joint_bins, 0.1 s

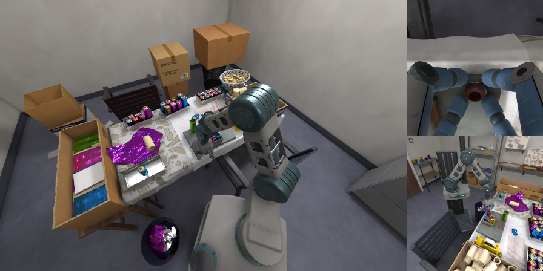R joints -2 -63 29 122 2 22 -29, 390 328 36, 9 10 -99, -6 99 9, 33, tips 0 -26 157, 25 0 157, 0 26 158, -26 0 158. Torso joints 544. Base. Head 19 54. Camera 9 186 766, 56 19 -81, 32 -95 0

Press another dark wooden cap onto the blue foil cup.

128 128 128 128 128 128 128 41 128 132 128 124 128 128 128 124 128 133 128 128 128 128 128 128 128 128
